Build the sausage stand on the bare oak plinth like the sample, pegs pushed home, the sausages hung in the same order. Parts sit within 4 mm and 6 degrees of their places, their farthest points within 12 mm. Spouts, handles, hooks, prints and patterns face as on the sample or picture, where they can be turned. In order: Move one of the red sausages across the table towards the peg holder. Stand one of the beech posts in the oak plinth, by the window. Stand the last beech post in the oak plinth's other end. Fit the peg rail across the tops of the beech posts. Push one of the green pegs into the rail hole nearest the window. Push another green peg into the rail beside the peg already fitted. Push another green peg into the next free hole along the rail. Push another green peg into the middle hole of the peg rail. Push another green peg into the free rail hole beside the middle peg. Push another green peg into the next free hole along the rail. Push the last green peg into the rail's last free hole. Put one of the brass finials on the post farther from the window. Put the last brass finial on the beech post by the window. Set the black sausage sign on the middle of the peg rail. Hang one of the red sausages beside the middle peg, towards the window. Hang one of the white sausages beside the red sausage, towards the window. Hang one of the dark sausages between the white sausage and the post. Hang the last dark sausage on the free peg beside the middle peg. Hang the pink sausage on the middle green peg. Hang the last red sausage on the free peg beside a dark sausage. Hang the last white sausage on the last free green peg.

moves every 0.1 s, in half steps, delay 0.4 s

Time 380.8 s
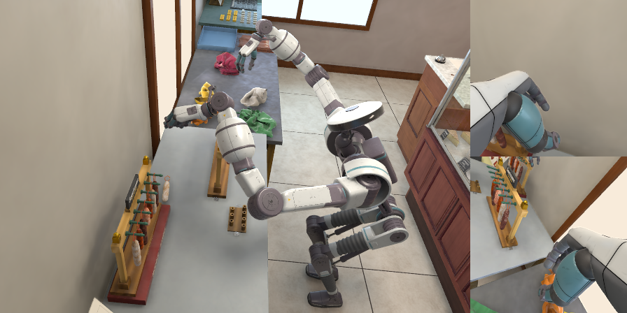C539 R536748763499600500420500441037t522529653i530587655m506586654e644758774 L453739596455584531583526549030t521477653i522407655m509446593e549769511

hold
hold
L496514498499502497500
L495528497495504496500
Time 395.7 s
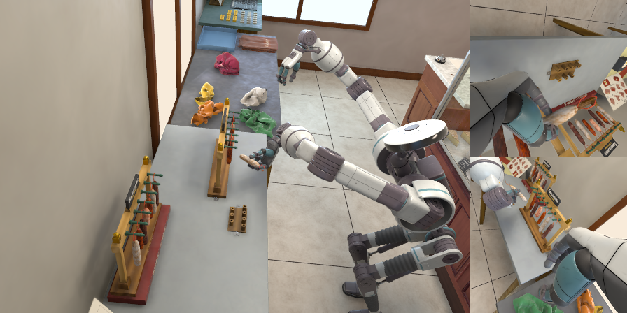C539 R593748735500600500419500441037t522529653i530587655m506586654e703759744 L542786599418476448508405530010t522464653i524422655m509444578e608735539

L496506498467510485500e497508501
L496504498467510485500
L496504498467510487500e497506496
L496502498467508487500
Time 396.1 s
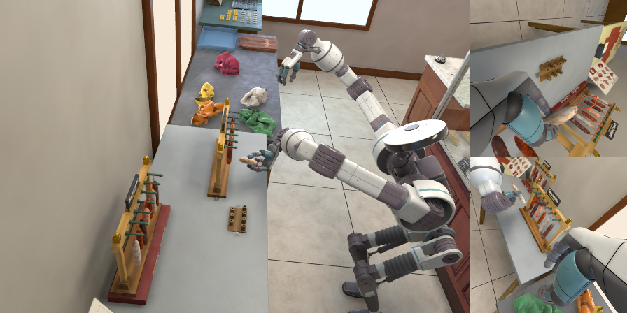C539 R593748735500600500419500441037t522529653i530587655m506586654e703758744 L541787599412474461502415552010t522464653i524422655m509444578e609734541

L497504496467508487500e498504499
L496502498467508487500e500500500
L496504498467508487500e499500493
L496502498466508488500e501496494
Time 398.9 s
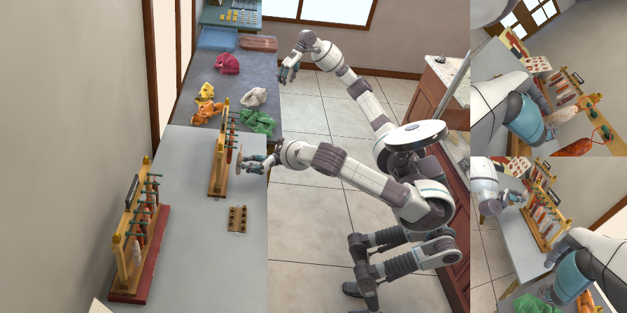C539 R593748735500600500419500441037t522529653i530587655m506586654e703758744 L531790599400499503503500600010t522464653i524422655m509444578e610731540

L459502503
L464504501e488528497
L475510502e485534489
L485514500e487532485
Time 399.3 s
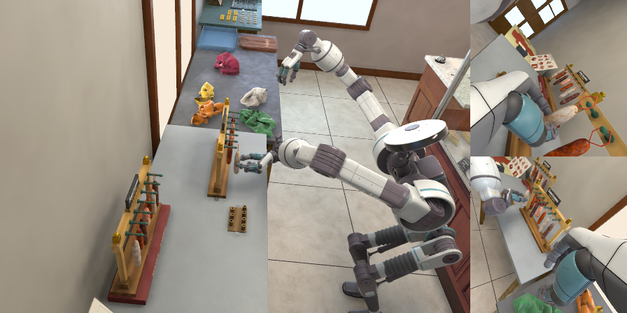C539 R593748735500600500419500441037t522529653i530587655m506586654e703758744 L528790600400502501501494600010t522464653i524422655m509444578e609733540

L493510501
L498508499
hold
L501502498
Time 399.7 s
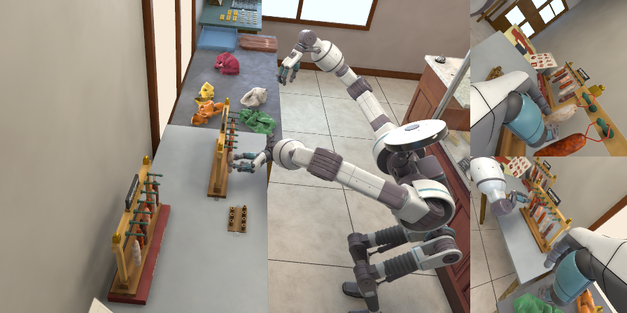C539 R593748735500600500419500441037t522529653i530587655m506586654e703758744 L520791600400503500499494600010t523464653i523422655m509444578e607738539

hold
hold
L499500502t501492498i501507498
L499502502t500497500i500502500
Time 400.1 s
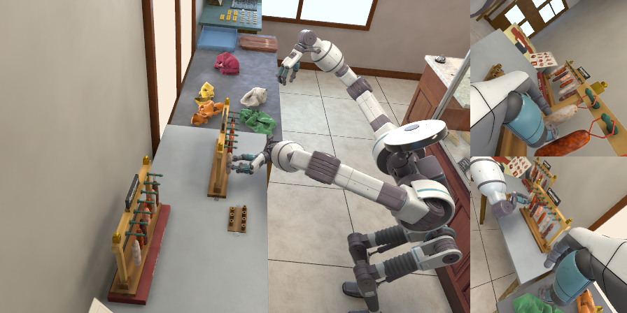C539 R593748735500600500419500441037t522529653i530587655m506586654e703759744 L519793601400503500500494600010t523464653i524422654m509444578e606741539

L499502502t500501500i500499500
L499502502
Lt500501500i500499500
L502500501
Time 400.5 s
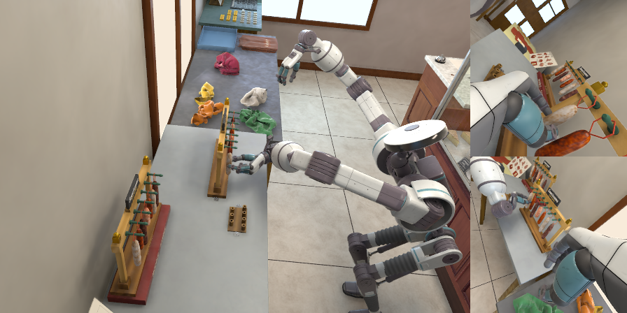C539 R593748735500600500419500441037t522529653i530587655m506586654e703759744 L519793600400503500500494600010t523464653i524422654m509444578e606741539

L509500500t500503500i499497500
L522500499t500505500i499494500m500501504
L540498499m500502508
L558494498t499500500i500499500m500501511
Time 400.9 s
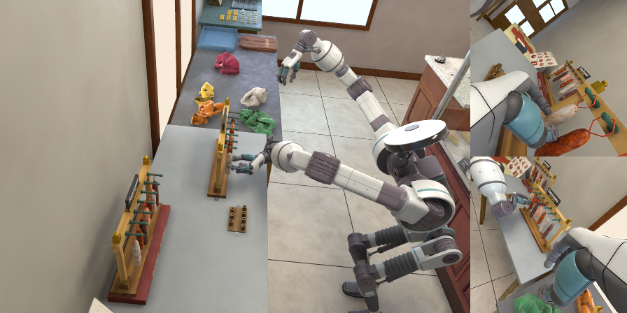C539 R593748735500600500419500441037t522529653i530587655m506586654e703759744 L518793601400502500500494600013t522466653i523420655m509444578e606741539

L572484498t499501500i500498500m500501509
L580474498t499505500i499495500m500500506
L583462497t500509500i499491500e522446501
L579458497t500511500i499489500m500499502e533424513
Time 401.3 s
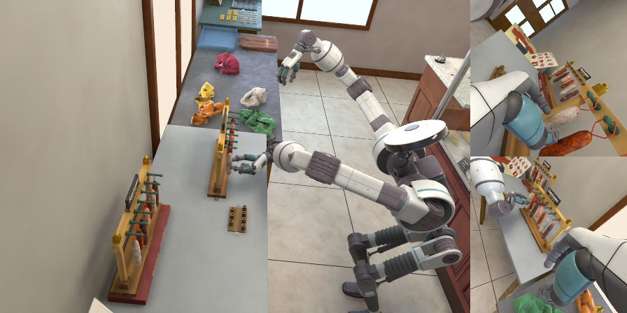C539 R593748735500600500419500441037t522529653i530587655m506586654e703759744 L523793601400503500500494600019t522470653i523415655m509446582e606740538

L561464497t500511500i499489500e532434517
L538478498t500511500i500489500e523458513
L515492500t500511500i500489500m500500501e512480508
L502498501
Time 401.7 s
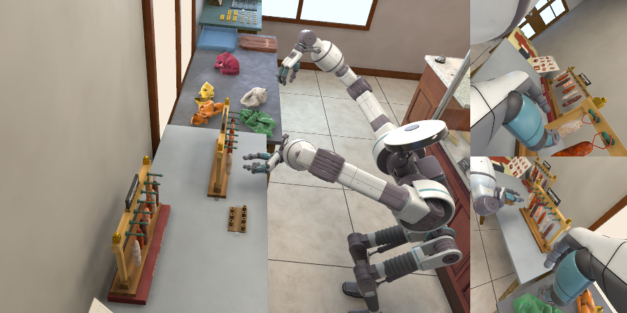C539 R593748735500600500419500441037t522529653i530587655m506586654e703759744 L537789600400503501500494600023t521473653i522412655m509446591e609733536

hold
hold
hold
hold
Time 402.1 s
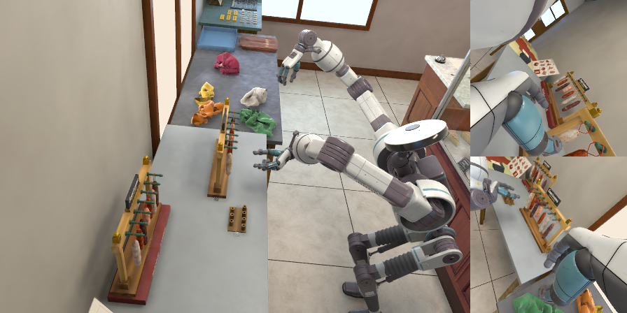C539 R594748735500600500419500441037t522529653i530587655m506586654e703759744 L549783600400502501500494600046t521488653i521396655m509446592e614723538

hold
hold
hold
hold
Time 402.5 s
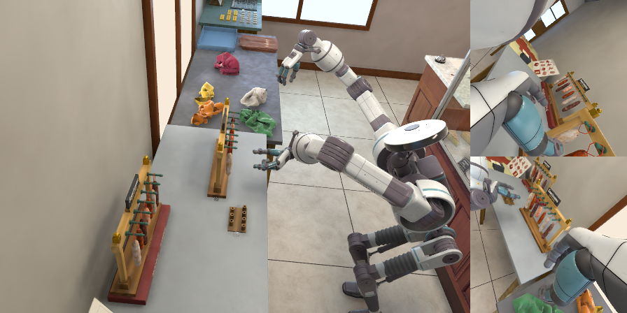C539 R593748735500600500419500441037t522529653i530587655m506586654e703758744 L548783599400502500500494600052t522492653i521392655m509446593e614722538

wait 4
L494504499t500497500
L482512500499502502500t500494500i500504500
L467524500496504503500t500490500i500507500
L453532500494506504500t500489500i500510500
L445538499492506503500t500489500i500510500e485534508
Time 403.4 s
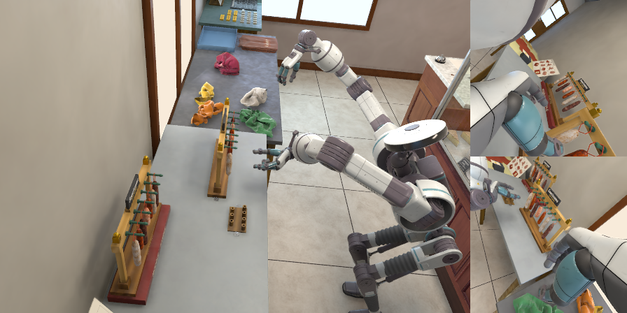C539 R593748735500600500419500441037t522529653i530587655m506586654e703758744 L548783600400502500500494600052t522492653i521392655m509446593e614723538

L445536499492506503500t500490500i501511500e476550491
L449526500t500491500i501511500e478546490
L456518499497502501500t500499499i500504499m500500499e487530499
L469508501499502502500t500502500i500502500m499500500
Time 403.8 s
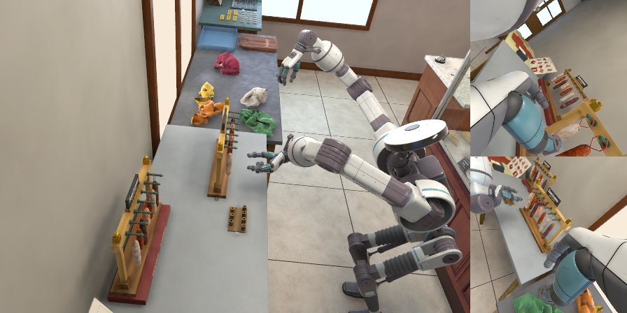C539 R593748735500600500419500441037t522529653i530587655m506586654e703758744 L540788600400500503503497600038t521481653i521401655m509446593e612726540

L481502502499502502500t500501500i500502500
L491498500t500497500
Lt500499500i500502500
Lt500495499i500506499m501500499
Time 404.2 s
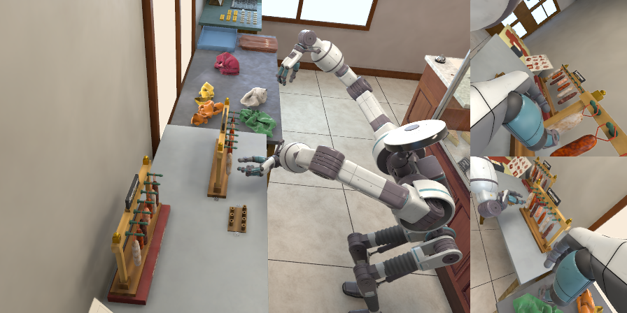C539 R593748734500600500419500441037t522529653i530587655m506586654e703759744 L530793600400499505505500600025t521473653i522411655m509446593e609734539

Lt500499500i500501500m501500500
Lt500499500i500502500
L497500501i500498500m500500501
L494500499i500501500
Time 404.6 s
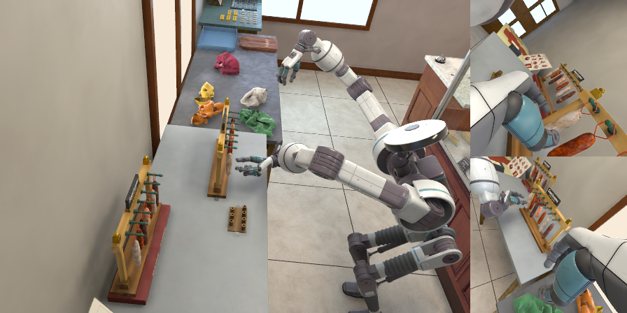C539 R593748735500600500419500441037t522529653i530587655m506586654e703759744 L528793600400499505505500600023t521473653i522412655m508446593e608735539

L486502498t500498500i500499500
L478502499
L471500500
L471500502i500502500
L472500503t500496500i501505500e495514497
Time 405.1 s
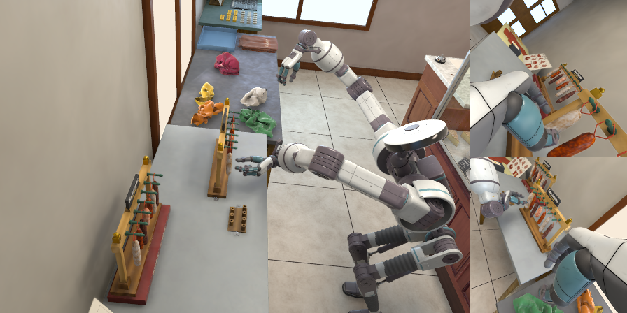C539 R593748735500600500419500441037t522529653i530587655m506586654e703759744 L528793600400499505505500600021t521472653i523414655m509446593e608735539

L476502504e493518492
L483500503t500496500i501505500e492520489
L493500501t500497500i500505500e493516486
Lt500497500e495510491
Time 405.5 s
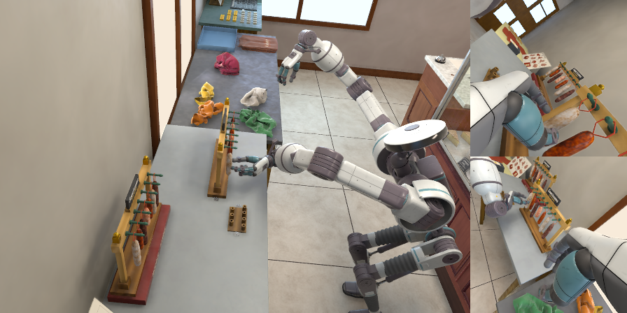C539 R593748735500600500419500441037t522529653i530587655m506586654e703759744 L522793600400499505505500600020t522470653i523414655m509446593e608737540

Lt499500500i500502500
L499498502t500497499i500503499m500500499
Lt501494498i501507498m500500496
Lt501490498i501510497
